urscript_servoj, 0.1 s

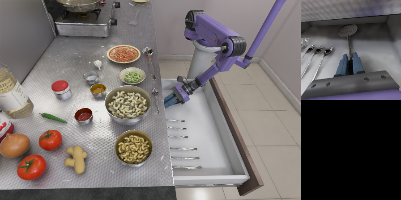R joints 13 -79 81 127 70 -66 -149, 385 85 20, 82 -27 -50, -32 -95 -1, 17. Camera 847 453 669, -47 -49 -73, -76 64 6
servoj([0.2218, -1.3742, 1.4200, 2.2115, 1.2228, -1.1592, -2.5970])
rq_move(209)

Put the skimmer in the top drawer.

rq_move(149)
